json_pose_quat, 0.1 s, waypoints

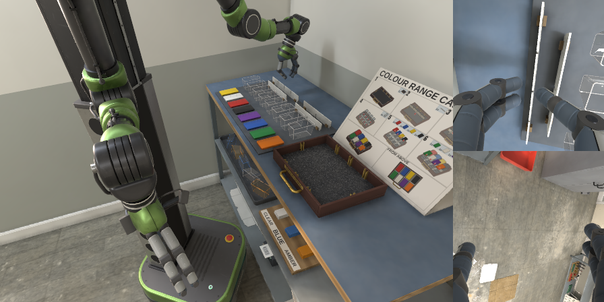R 294 -426 174, 46 -32 -83, 69 -46 56, 126, tips 0 -75 146, 12 74 147, -12 74 147. L 338 683 113, 11 9 -99, -79 -59 -14, 16, tips 0 17 145, 12 -16 147, -12 -16 147. Base. Camera 513 -628 643, -31 73 -60, 94 33 -9
{"right": {"position": [0.294, -0.426, 0.174], "rotation": [0.258, 0.845, 0.448, 0.135], "gripper": 0.126, "thumb": [0.000, -0.075, 0.146], "index": [0.012, 0.074, 0.147], "middle": [-0.012, 0.074, 0.147]}, "left": {"position": [0.338, 0.683, 0.113], "rotation": [0.065, -0.892, 0.445, -0.032], "gripper": 0.016, "thumb": [0.000, 0.017, 0.145], "index": [0.012, -0.016, 0.147], "middle": [-0.012, -0.016, 0.147]}, "base": [0.000, 0.000, 0.000]}

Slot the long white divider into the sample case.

{"left": {"position": [0.337, 0.683, 0.106], "rotation": [0.070, -0.892, 0.446, -0.035], "thumb": [0.000, 0.017, 0.144]}}
